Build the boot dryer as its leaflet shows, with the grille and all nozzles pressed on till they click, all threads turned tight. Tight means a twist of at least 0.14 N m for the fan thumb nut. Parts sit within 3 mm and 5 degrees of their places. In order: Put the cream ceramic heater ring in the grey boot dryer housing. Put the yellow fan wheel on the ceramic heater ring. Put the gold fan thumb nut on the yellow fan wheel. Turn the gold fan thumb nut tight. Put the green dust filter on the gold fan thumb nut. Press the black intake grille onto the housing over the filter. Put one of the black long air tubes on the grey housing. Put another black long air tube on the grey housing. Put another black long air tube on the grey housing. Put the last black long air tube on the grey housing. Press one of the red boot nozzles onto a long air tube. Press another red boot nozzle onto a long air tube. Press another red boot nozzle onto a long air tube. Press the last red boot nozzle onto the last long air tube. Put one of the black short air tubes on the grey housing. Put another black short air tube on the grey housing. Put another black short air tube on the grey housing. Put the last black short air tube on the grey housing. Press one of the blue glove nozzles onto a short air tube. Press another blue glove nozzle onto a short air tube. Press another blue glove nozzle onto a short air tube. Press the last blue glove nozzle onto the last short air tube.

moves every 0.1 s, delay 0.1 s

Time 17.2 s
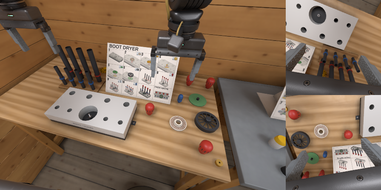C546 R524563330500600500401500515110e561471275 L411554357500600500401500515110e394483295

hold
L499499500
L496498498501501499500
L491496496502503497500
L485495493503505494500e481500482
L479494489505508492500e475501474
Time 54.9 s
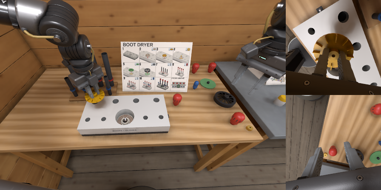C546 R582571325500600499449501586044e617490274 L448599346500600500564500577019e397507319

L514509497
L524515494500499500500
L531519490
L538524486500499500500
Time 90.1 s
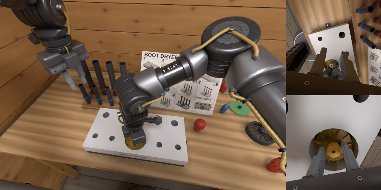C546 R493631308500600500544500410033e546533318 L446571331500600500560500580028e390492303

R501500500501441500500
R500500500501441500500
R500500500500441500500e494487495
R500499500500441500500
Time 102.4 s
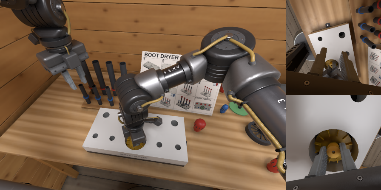C546 R493631308500600500531500405026e548538319 L446571331500600500560500580028e390492303

hold
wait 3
R500500500500503500500
R500500500500515500500
R500500500500526500500
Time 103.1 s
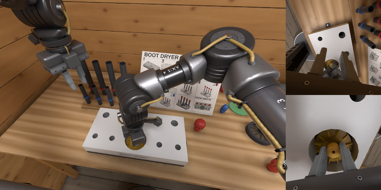C546 R493631308500600500530500404026e547538319 L446571331500600500560500580028e390492303

R500500500500522500500
hold
hold
hold
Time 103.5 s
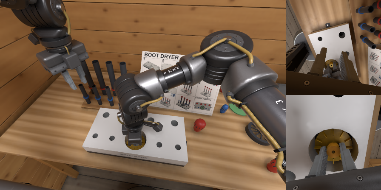C546 R493631308500600500505500400026e548540319 L446571331500600500560500580028e390492303

hold
R500500500500503500500e499494499
R500500500500515500500e498488498
R500500500500525500500
R500500500500521500504
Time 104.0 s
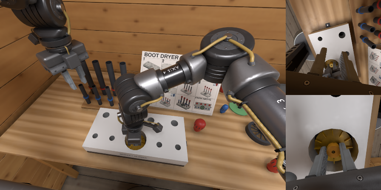C546 R493631308500600500497500400026e547537319 L446571331500600500560500580028e390492303

Re501498500
hold
hold
hold
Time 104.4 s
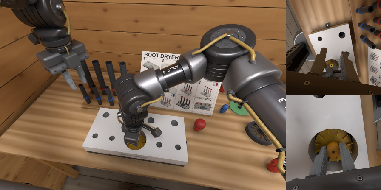C546 R493631308500600500479500402025e547536318 L446571331500600500560500580028e390492303

R500500500500501500504
hold
hold
R500500500500501500511
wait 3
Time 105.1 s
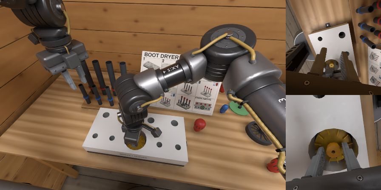C546 R493631308500600500479500402036e547537318 L446571331500600500560500580028e390492303

R500495500
R500486500
R507479502
R518477506
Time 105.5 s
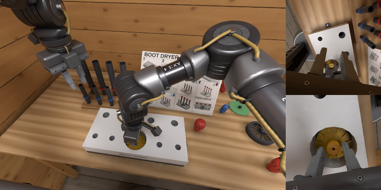C546 R493627308500600500478500402036e547535318 L446571331500600500560500580028e390492303

R531480511
R544486516500501500500
R553492519500501500503
R555496520
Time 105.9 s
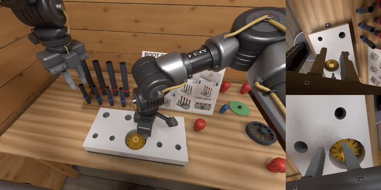C546 R507620313500600500477500403036e560529318 L446571331500600500560500580028e390492303

R556497520500501500500e555494494
R555498520
R555498520
R555499520
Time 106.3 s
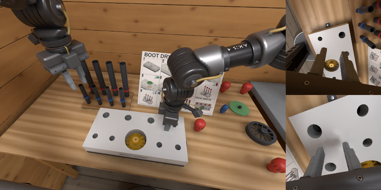C546 R529619321499600500477500403039e583527316 L446571331500600500560500580028e390492303

R556499520500501500500
R555499520
R555499520500501499500e540497481
R555499520500501499500
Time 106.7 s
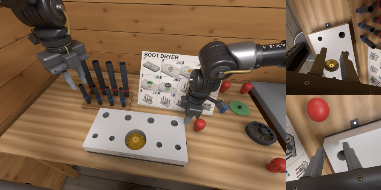C546 R551619329499600500476500403039e603528310 L446571331500600500560500580028e390492303

R554499520
R555499520500501500500
R555499520
R556499521501501499500e523500483
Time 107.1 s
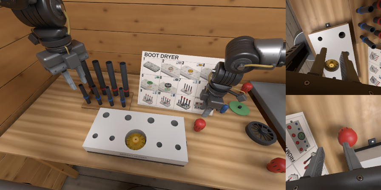C546 R574619337499600500475499403039e617528302 L446571331500600500560500580028e390492303

R555499520501501499500e518498485
R555498520
R555499520500501500500
R555500521
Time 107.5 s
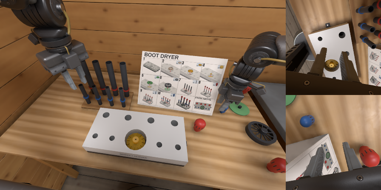C546 R596618345499600500474500403039e625528295 L446571331500600500560500580028e390492303

R555501521500501499500
R554503520500501499500
R553507519
R552513519501501499500
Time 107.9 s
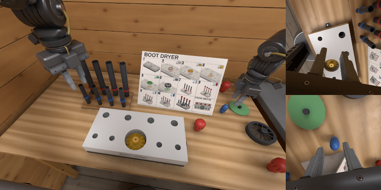C546 R616619352499600500473499404039e627530294 L446571331500600501560500580028e390492303

R548520518501501499500
R539528516
R527532511
R514532507500501499500
